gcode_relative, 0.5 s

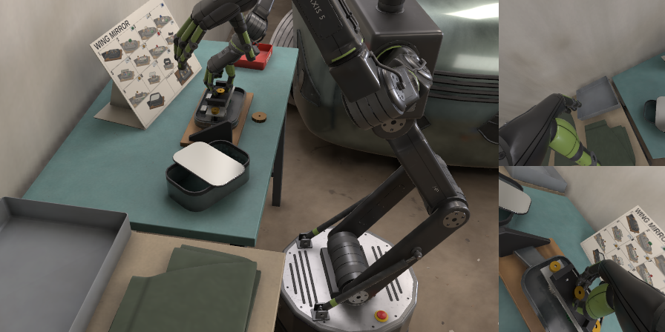R 433 -232 916, -1 -2 -100, 99 13 -1, 21, tips 15 30 125, 24 66 125, 7 66 125, -10 41 66, -21 39 60. L 459 380 1353, 0 0 -100, -100 0 0, 96, tips 15 12 123, 21 -106 124, 4 -106 125, -13 -107 122, -28 -104 102. Base. Camera 480 1217 1791, -7 -77 -63, -100 9 1

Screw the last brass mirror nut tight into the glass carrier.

T1 G91 G1 X0.9 Y0.8 Z-0.1 A0.3 B-0.4 C5.7 S2.6
T1 M100 (thumb) 1.2 13.1 -4.8
T1 M100 (index) -0.6 -4.1 -1.4
T1 M100 (middle) -1.1 -10.7 -3.0
T1 M100 (ring) 0.0 -0.1 -4.1
T1 M100 (little) 0.7 1.6 -4.2
T2 G91 G1 X0.1 Y0.2 Z-0.1
